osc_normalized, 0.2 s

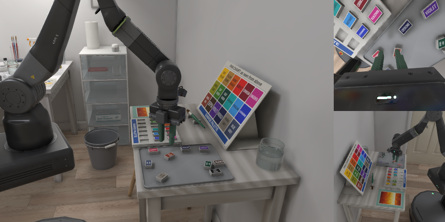R 439 -287 862, 0 0 -100, 44 -90 0, 28. Base. Camera 2 -936 1292, 51 77 -39, 83 -55 2

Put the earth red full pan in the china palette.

[-0.022, -0.111, -0.039, -0.008, 0.005, -0.221, 0.48, 0.000, 0.000, 0.000]
